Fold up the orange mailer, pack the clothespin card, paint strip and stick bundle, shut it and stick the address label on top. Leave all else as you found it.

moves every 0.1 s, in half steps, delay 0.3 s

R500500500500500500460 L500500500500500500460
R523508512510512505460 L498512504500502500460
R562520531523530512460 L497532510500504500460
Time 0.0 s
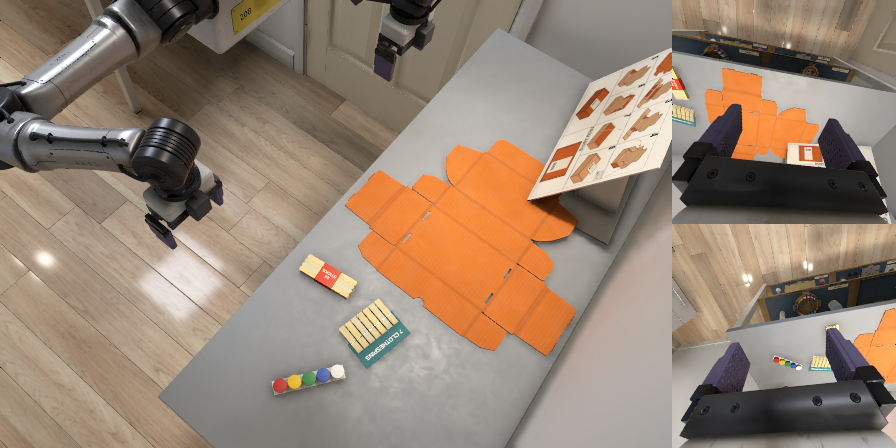C562 R452700358500600500562500578094e378678383 L541692442500600500562500578094e579657514

R589528544533542517500e583442469 L497544514500504500500
R598530547535546517500e593458468 L497546516500504500460
R598530549537546515460e597466472 L495548516500506500460
R596528548537546515460e596470478 L493548515500506500460
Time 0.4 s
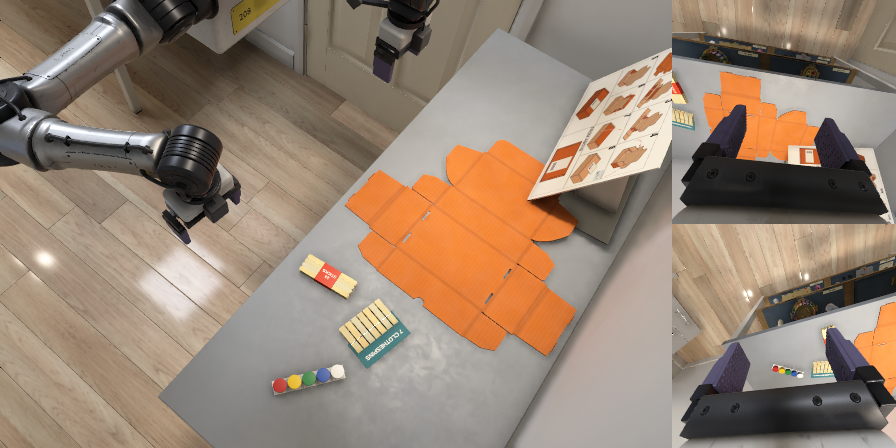C562 R460703362495599511573496568090e384672381 L541697444500600500564500577080e580659514

R596528546535546517468e594490480 L493546515500506500460
R598528547535546517500e590508482 L495546516500506500460
R598528547537546515500e584524483 L495546516500506500461
R598528547537546515500e579528487 L495548516
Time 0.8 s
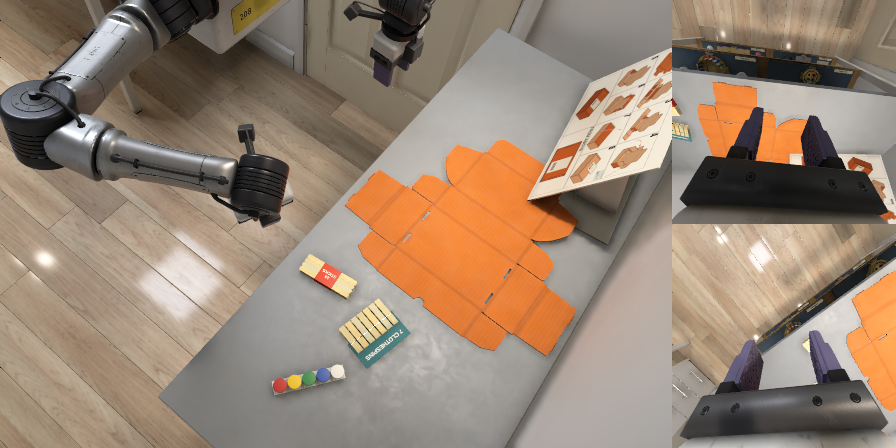C562 R481709372491591539592492538054e404664375 L539707447500600500567500575044e583664516

R600528547537546517500e577532491 L495548514500504500500
R603526545535546517500e573546492 L495546516500506500500
R603526543535546515500e563556495 L495546516500506500500
R601526543537546515500e560568497 L493548515500506502500
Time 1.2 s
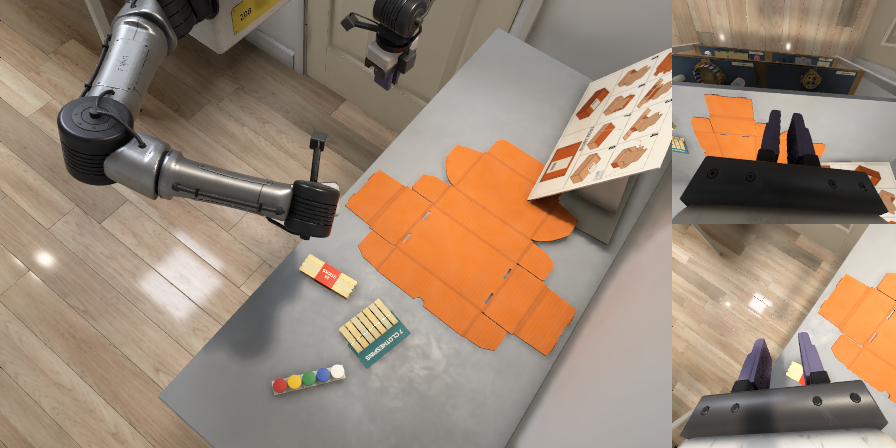C562 R503715381498577564600499504035e423667371 L538717450500600500569500572008e585670517

R601526543537548517500e550578500 L493546515500506500500
R603526541537548517500e550584504 L495546516500506500500e502514502
R603526541535546515500e547584510 L495548516500504500500e505526506
R605526541535546515500e545586516 L495546516500504500500e505532506
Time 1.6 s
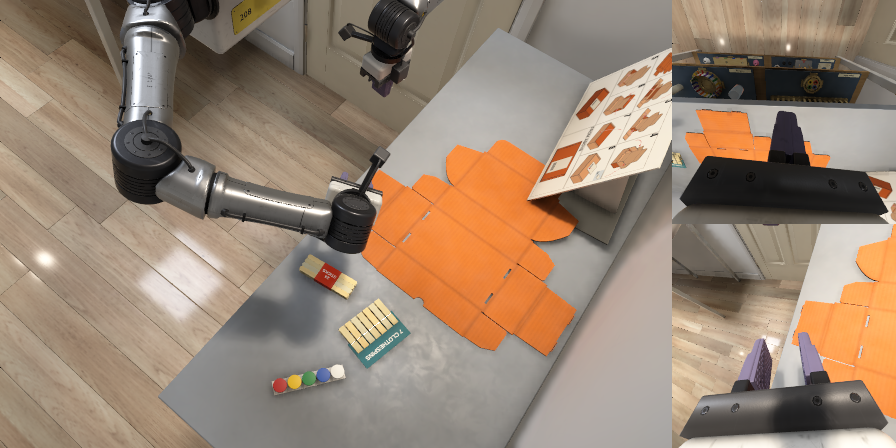C562 R524721391513558580595515473035e438678370 L537727453500600500573500569000e586675519

R603526539535548517500e544586520 L495546516500506500500
R603526537535548517500e542584526 L495546516500506500500
R576518525527536512500e530564523 L495536512500504500500
R535508511514518505500
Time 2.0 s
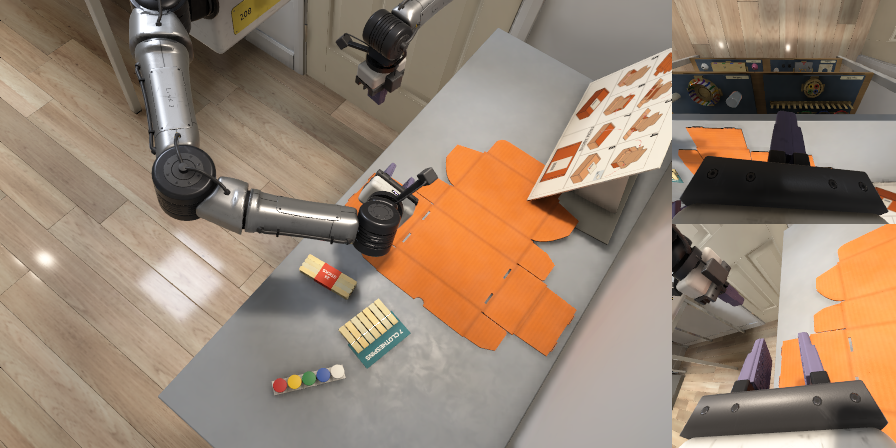C562 R547727399535540585579537450035e449696372 L536737457500600500575500566000e587681520

hold
hold
hold
hold
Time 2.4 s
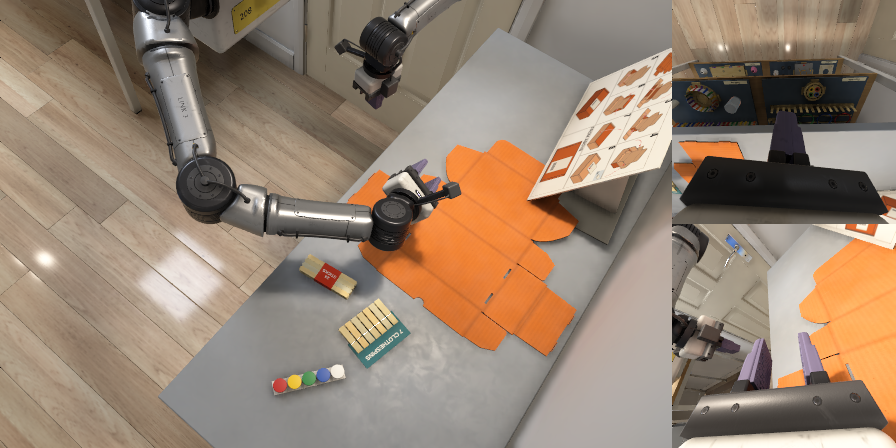C562 R560730404550530582564551442035e456709376 L535743459500600500577500564000e588685520

B501500501
B508500504
B520500509
B534500514
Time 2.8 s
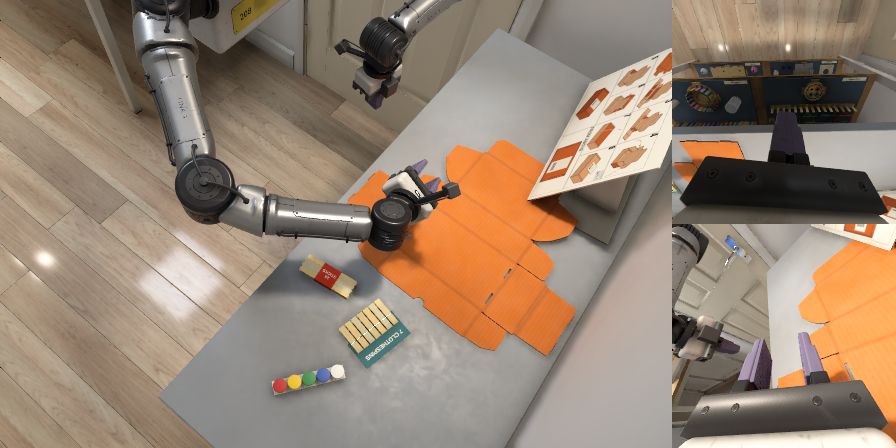C562 R559730404550530581564551442035e455709376 L535743459500600500577500564000e588685520

B547500520
B556499524
B561498527
B563497527
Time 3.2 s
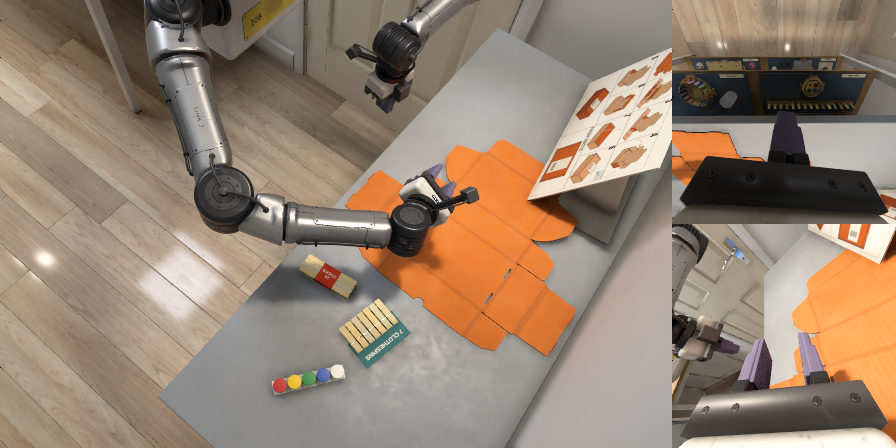C562 R570730401548530583566551444035e465709372 L544743455500600500575500567000e593685519

B561496527
B557495525
B549494522
B539495517
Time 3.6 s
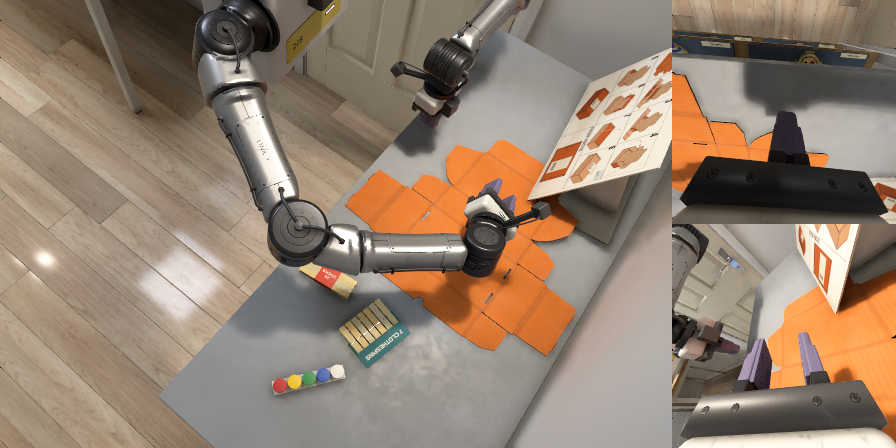C562 R600730393541530586570550450035e495709357 L570743445500600500569500572000e612685513

B526497512
B513498506
hold
hold
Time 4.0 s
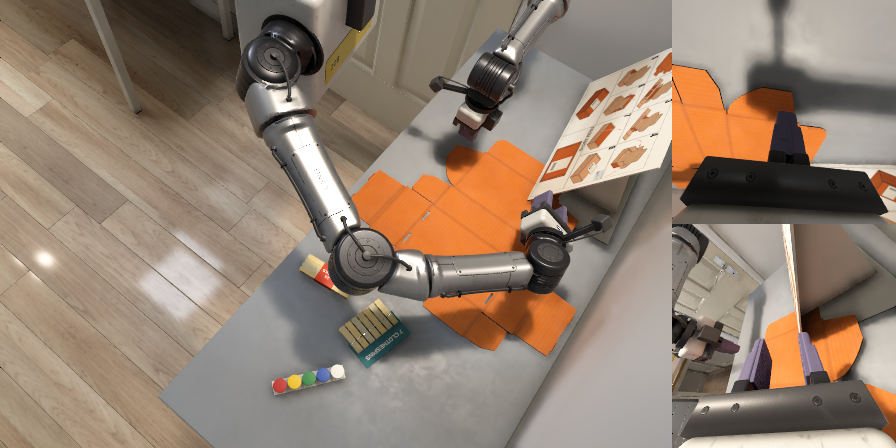C562 R622730388535530589573550454035e522709344 L589742438500600500565500576000e628685508

hold
hold
hold
hold
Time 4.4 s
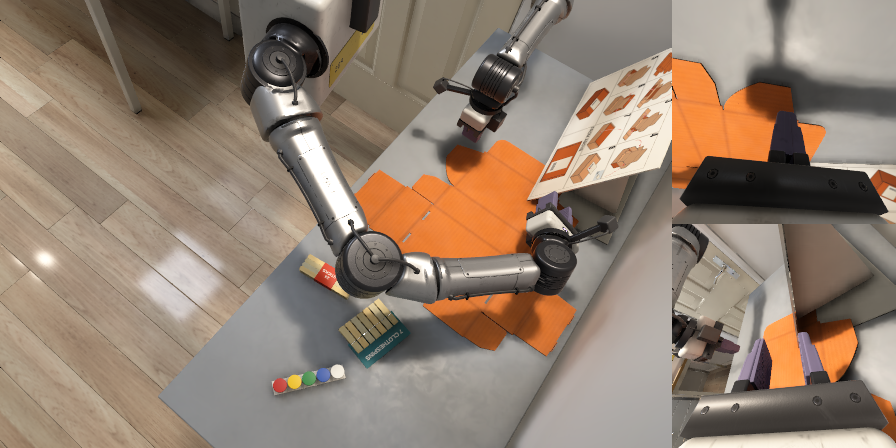C562 R623730388535530589573551454035e526709343 L589743438500600500564500577000e630685508

hold
hold
hold
R515512515e513518513 L502508498
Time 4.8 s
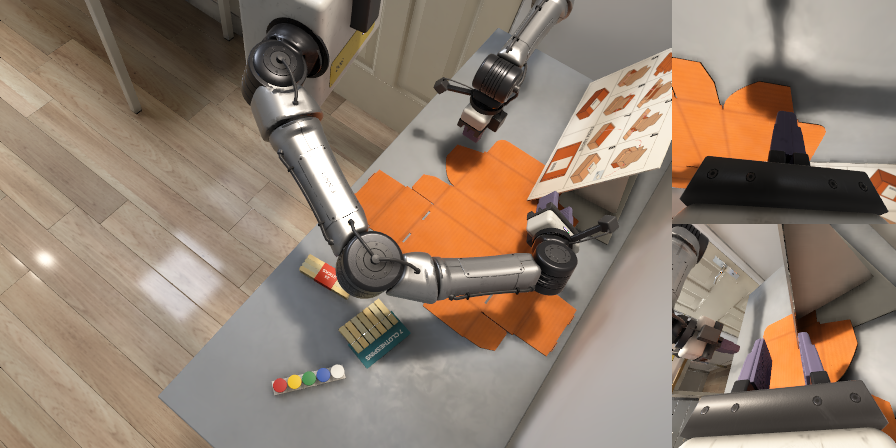C562 R623730388535530589573550454035e526709343 L590743438500600500564500577000e630685508

R527526530e526534526 L502518498
R533530541e531540533 L502522500
R533524541e531534533 L504520498
R530514543e532518529 L503520494
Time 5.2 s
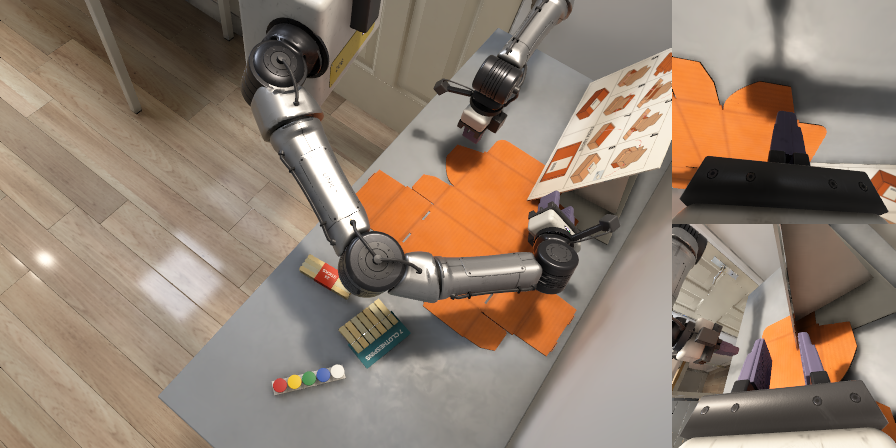C562 R625732390535530589573550454035e527710344 L590744437500600500564500577000e630685508

R530508547 L503520494
R532502549 L502520498
R528500547500502498465 L502520498
R518498530 L502520498
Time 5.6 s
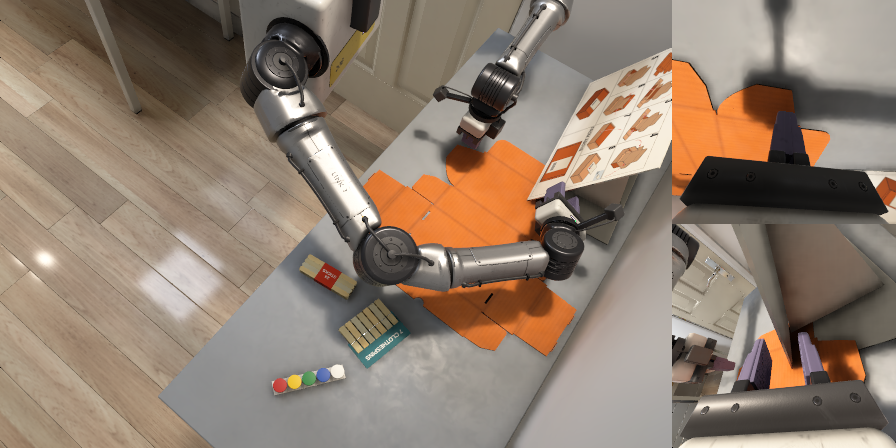C562 R632736399535530589573551455035e534717350 L590748437500600500564500577000e630688507

L502520496
L502520496
L502518496
L502512498
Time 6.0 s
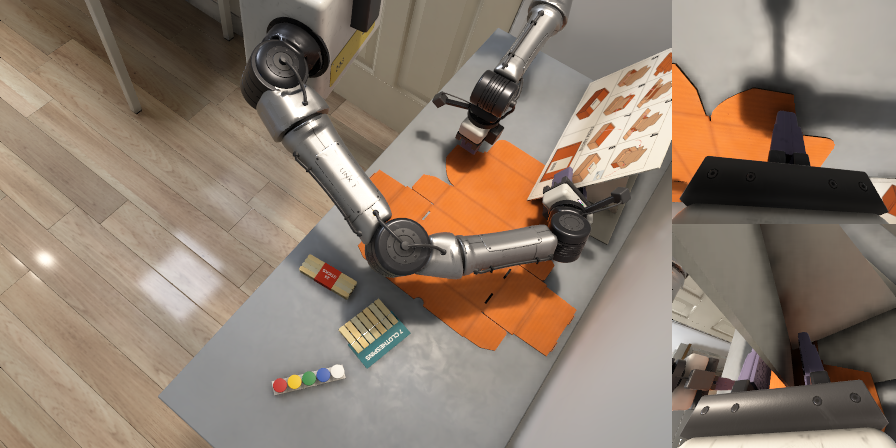C562 R637736407536529589573550454035e540718355 L591753437500600500564500577000e630691506

hold
L500504500
L500508500
L500510500
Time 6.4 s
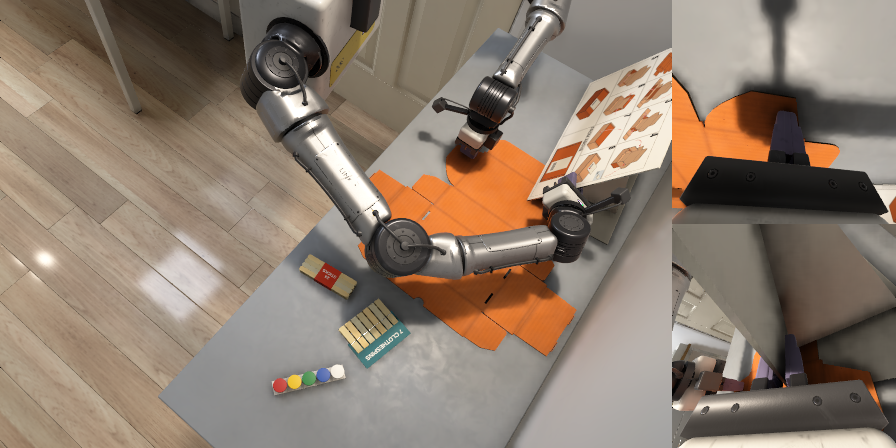C562 R637736407536529589573550454004e540718355 L592756436500600500564500577000e630693506

L500510500
L500512500
L498516500
L498518500
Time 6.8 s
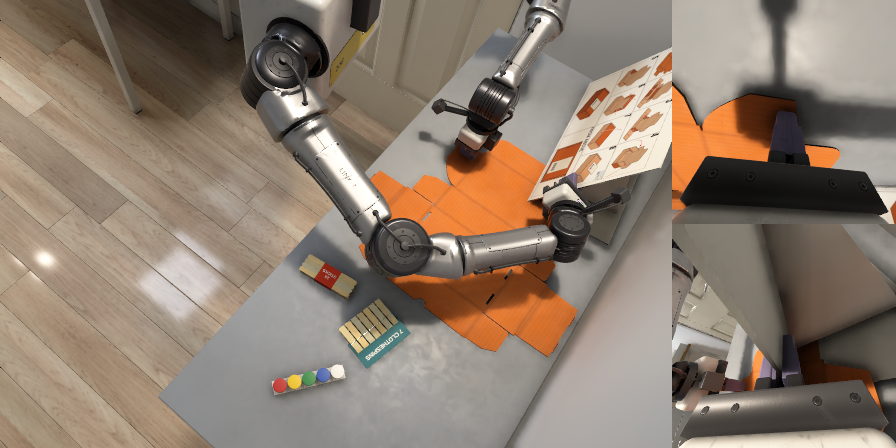C562 R637736407536529589574550454003e540718355 L592757436500600500564500577000e630694506

L498522500
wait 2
L498526502
L498528502
R502504498 L496530502
R504504496 L496532504
R506504495 L496534504
R506506495500500502500
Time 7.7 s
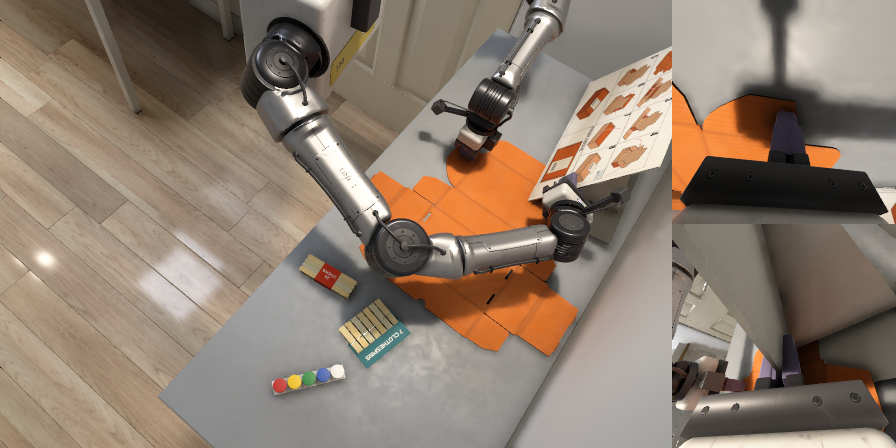C562 R637736407536529589574549454003e539718355 L592757436501600499564500577000e630694506

R509506493
R511506491
R511508491
R511508491 L494534505
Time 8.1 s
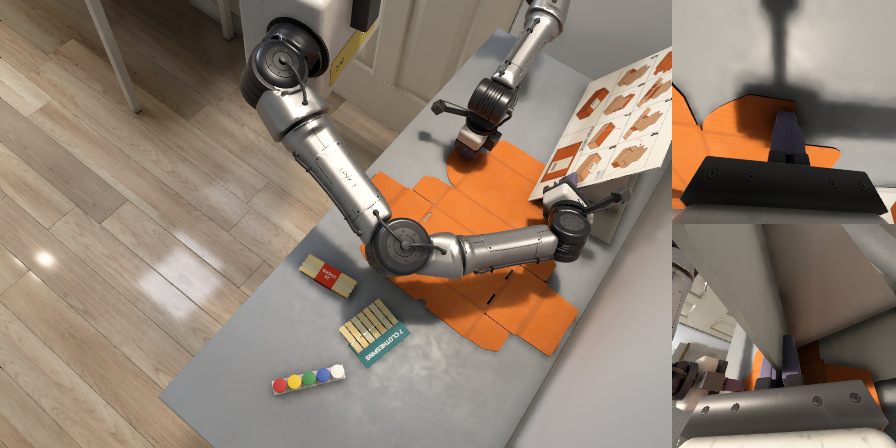C562 R637736407535529589574549454003e540718355 L592757436501600499564500577000e630694506

R511508491
hold
hold
R509508491
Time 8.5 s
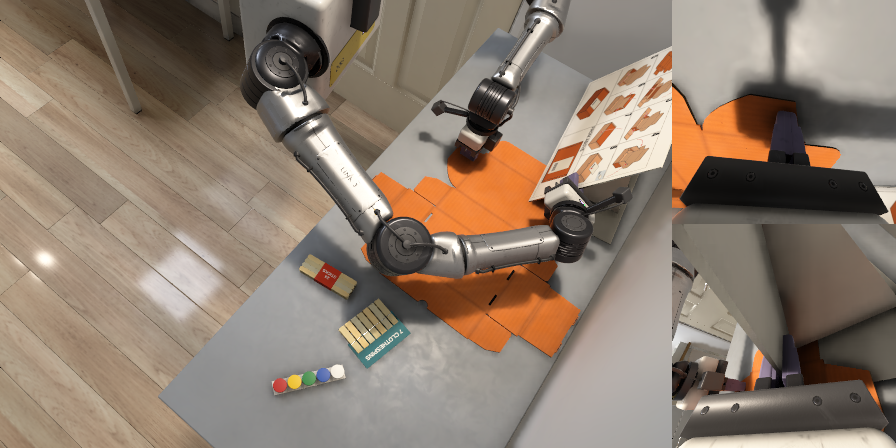C562 R638736407535529589574550455003e540718356 L592757435501600499563500577000e630694506

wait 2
L489534509
R511510489
L487536511
R511510489 L485536513
R511510489 L483538515
R513510489
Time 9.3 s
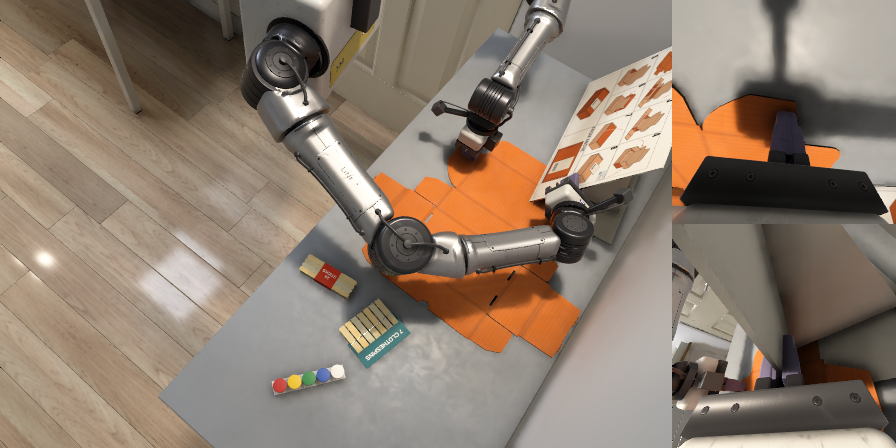C562 R638736406535529589574550455003e541718356 L592757435502600498563500578000e630694506

R513512487 L481538516
L478538518
hold
hold
hold
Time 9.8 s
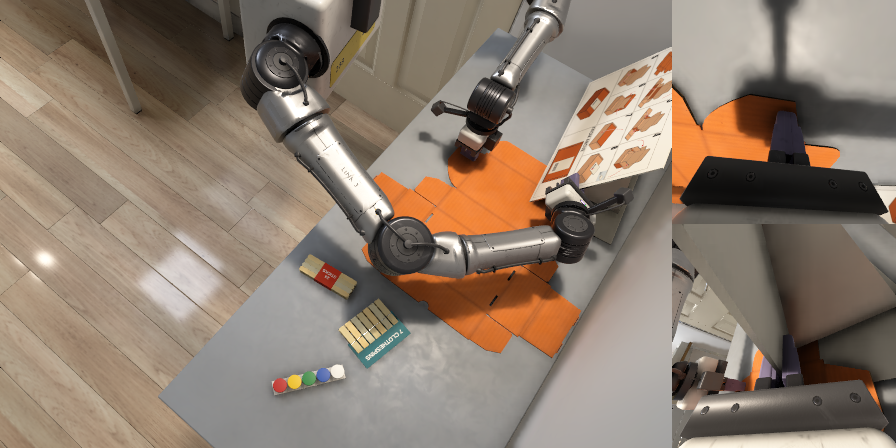C562 R638736406534529589574550455003e541718356 L592757435503600498563500578000e630694506

hold
hold
hold
hold
hold
R513512487
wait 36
R509508489 L483530515
R505504490 L487522511
R503500494500504500500 L494514505
R496498496 L496508504
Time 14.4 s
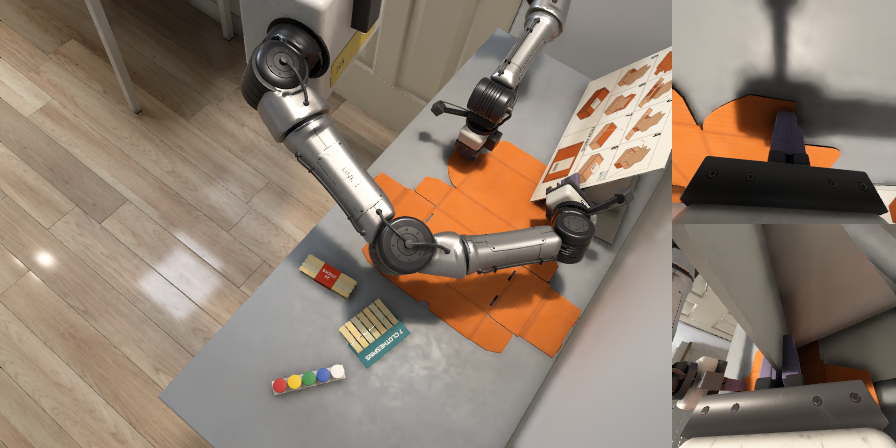C562 R638736406534529589574550455003e541718356 L592757435503600497563500578000e630694506

R484496505 L485506511
R471498516 L468506519
R458498526e468498475 L453506528e500500500
R449498530 L447506534e500498498
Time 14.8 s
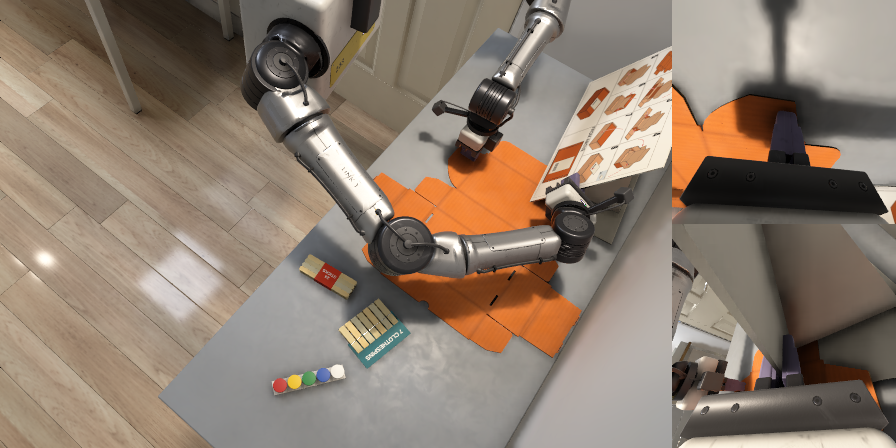C562 R638736406535529589574549455003e541718356 L592757435501600499564500577000e630694506

R447498532 L443506533
R447498532 L443506533
R451498530 L449506530
R462498523 L460506525
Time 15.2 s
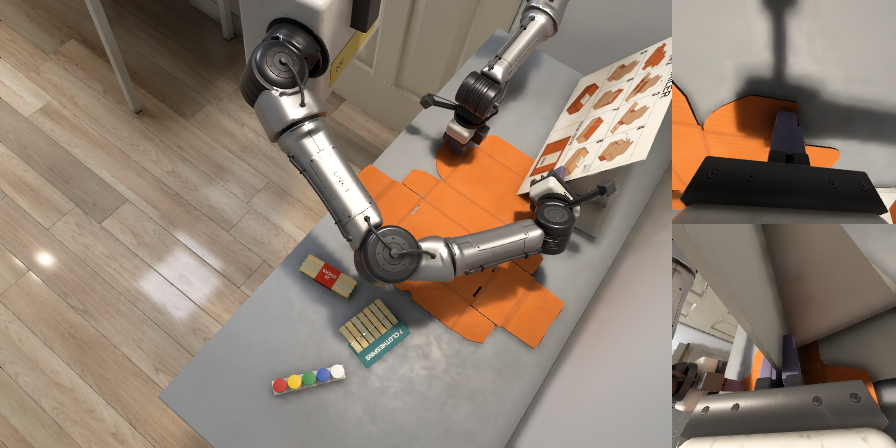C562 R630736411537530588574549453003e534718350 L584757441501600499564500577000e630694506

R483490511505498508500 L475512516
R502482500509498513500 L489518507
R510472495512498519500 L493526507
R513468489514500521500 L491532507
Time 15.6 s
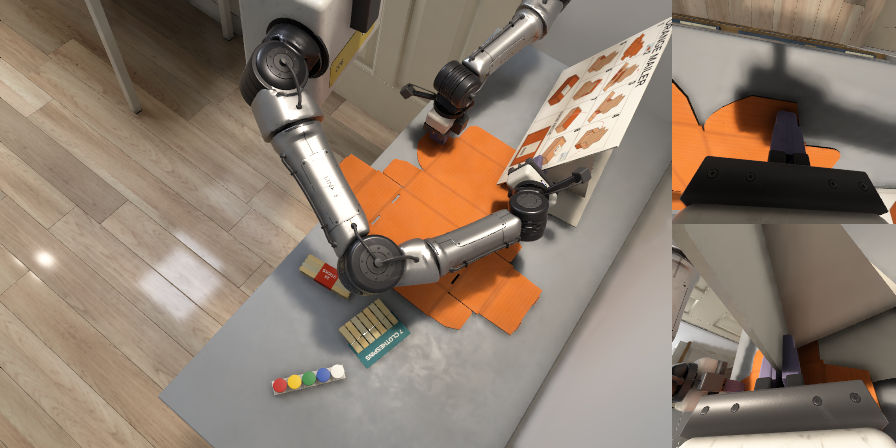C562 R620736417537530588574549453003e527718346 L574757447501600499564500577000e629695505

R513472485513500515500 L489534511
R516478481 L485534511
R518482479 L483536513
R516482479 L481536514
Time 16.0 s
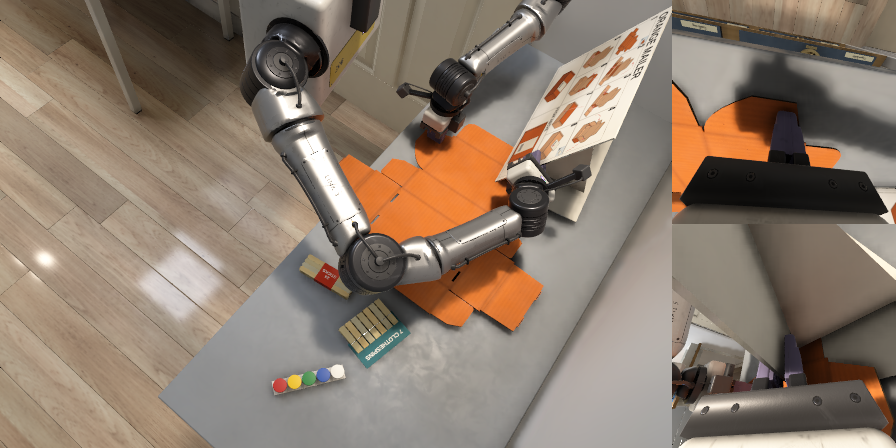C562 R619734419534530589570556455008e528717347 L573757447502600498563500578000e629696504

R514482481 L479538516
R514482481 L476538518
L476538518505504506500
R512484483507500507500
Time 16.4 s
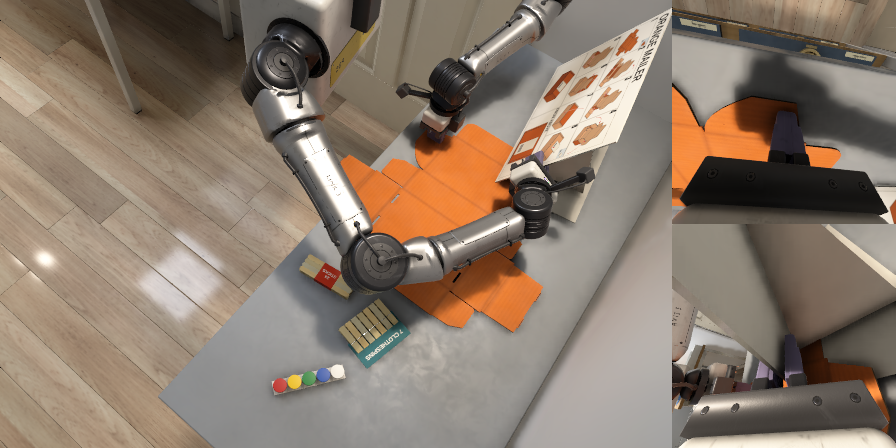C562 R621734418534529590569557456006e529718347 L573757447503600498563500578000e629696504

hold
hold
R512484483
hold
hold
